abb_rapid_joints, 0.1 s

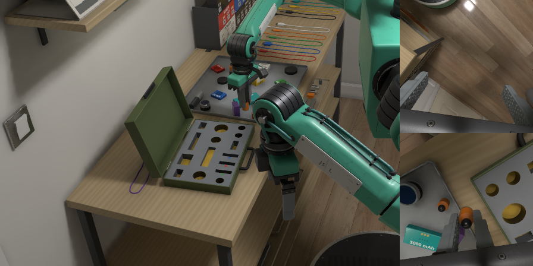R joints 91 49 -106 118 -96 77 -80, 491 -212 100, -1 -1 -100, 50 86 -1, 20. L joints 111 96 -82 125 105 -115 49, 343 491 343, -1 0 -100, -30 96 0, 110. Torso joints 661. Base. Camera 295 1333 1118, 19 -79 -59, -98 -16 -10
T_ROB_R: MoveAbsJ [91.0,49.2,-106.1,118.0,-96.4,76.8,-80.4], vmax, fine, tool0;
T_ROB_R: g_MoveTo 20.4;
T_ROB_L: MoveAbsJ [110.6,96.4,-81.8,125.1,105.5,-114.7,49.1], vmax, fine, tool0;
T_ROB_L: g_MoveTo 110.0;
Set_torso [661.1];
Set_base [0.0,0.0,0.0];

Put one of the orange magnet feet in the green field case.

T_ROB_R: MoveAbsJ [89.7,43.8,-105.1,115.8,-96.5,76.6,-76.6], vmax, fine, tool0;
T_ROB_R: g_MoveTo 0.1;
T_ROB_L: MoveAbsJ [110.6,96.5,-81.8,125.2,105.5,-114.7,49.2], vmax, fine, tool0;
